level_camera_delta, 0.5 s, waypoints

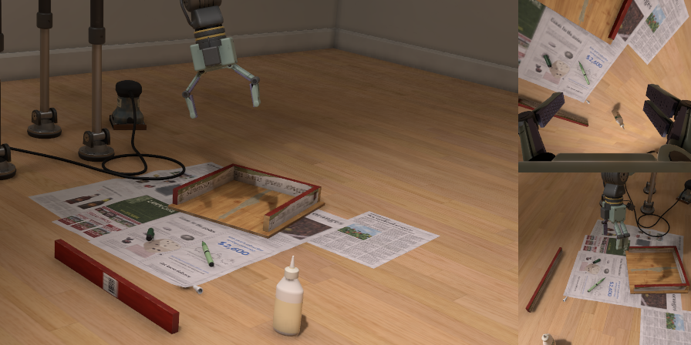R -34 448 1726, 27 95 -17, 96 -28 -5, 120. Camera 741, 2 32 95, 100 -8 0

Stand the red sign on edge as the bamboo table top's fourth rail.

R417478397524606479501
